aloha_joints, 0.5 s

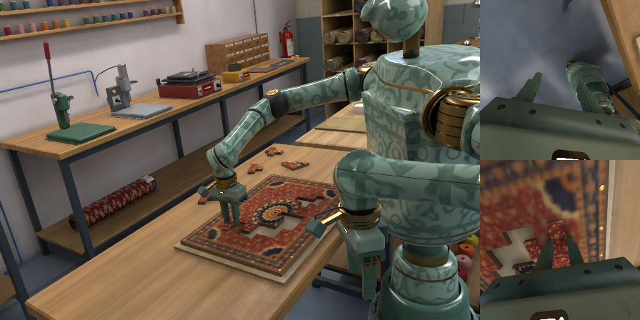R joints 89 16 -103 67 115 -88 28, 555 -103 896, 0 0 -100, 76 -65 0, 26. L joints 102 89 -99 129 -125 107 5, 331 392 1014, -1 0 -100, 0 -100 0, 69. Torso joints 354. Base. Camera 544 1003 1511, -3 -93 -36, -99 8 -12
[1.789, 1.556, -1.722, 2.248, -2.184, 1.870, 0.096, 0.62, 1.547, 0.284, -1.794, 1.175, 2.000, -1.530, 0.487, 0.23, 0.354, 0.000, 0.000, 0.000]

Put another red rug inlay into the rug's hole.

[1.789, 1.556, -1.722, 2.249, -2.185, 1.871, 0.096, 0.62, 1.552, 0.287, -1.793, 1.181, 2.005, -1.535, 0.492, 0.37, 0.354, 0.000, 0.000, 0.000]
